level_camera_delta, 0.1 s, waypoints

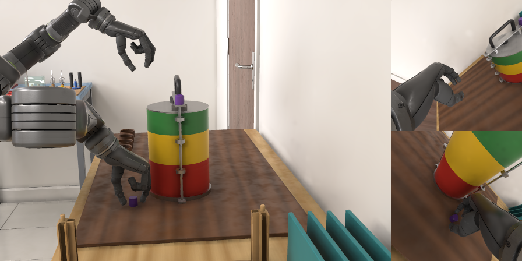R -153 428 1102, 0 100 0, 94 0 34, 17, tips 15 24 125, 15 69 126, 6 43 74, -10 40 66, -21 39 60. L -162 154 1429, 26 97 -2, -96 26 7, 26, tips 15 -26 124, 23 -68 125, 6 -67 125, -10 -40 67, -21 -39 59. Base. Camera 456, 0 24 97, 100 2 0

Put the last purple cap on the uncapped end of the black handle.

R500499500501499500498t499503500i500497500m500500500r500500500l500500500 L500500500500500500499t500500500i501500500m500501500r500500501l500500499 B500500500
